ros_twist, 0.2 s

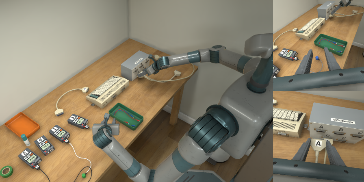R 845 -147 91, 68 15 -72, 21 -98 -1, 53. L 569 344 191, 62 -54 -58, -66 -75 0, 41. Base. Camera -106 735 1181, 54 -47 -70, -66 -75 0

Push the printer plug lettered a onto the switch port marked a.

right_twist: {linear: {x: 0.054, y: 0.001, z: -0.004}, angular: {x: -0.02, y: -0.02, z: -0.02}}
right_gripper: {position: 0.043}
left_twist: {linear: {x: 0.000, y: 0.000, z: 0.000}, angular: {x: 0.00, y: 0.00, z: 0.00}}
left_gripper: {position: 0.041}
cmd_vel: {linear: {x: 0.000, y: 0.000}, angular: {z: 0.00}}
